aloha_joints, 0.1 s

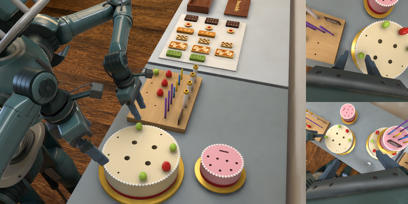R joints 125 72 -77 129 -64 96 -147, 326 -237 1250, 36 21 -91, 51 -86 0, 110. L joints 98 45 -103 134 -111 77 -97, 384 127 1014, 35 -6 -93, -16 -99 1, 50. Torso joints 451. Base. Camera 504 -745 1822, -6 75 -66, 100 9 0
[1.715, 0.792, -1.792, 2.336, -1.945, 1.351, -1.694, 0.46, 2.176, 1.260, -1.340, 2.255, -1.118, 1.682, -2.558, 1.00, 0.451, 0.000, 0.000, 0.000]

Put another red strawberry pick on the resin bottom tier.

[1.703, 0.967, -1.819, 2.356, -1.977, 1.326, -1.774, 0.46, 2.177, 1.261, -1.340, 2.255, -1.117, 1.682, -2.558, 1.00, 0.451, 0.000, 0.000, 0.000]
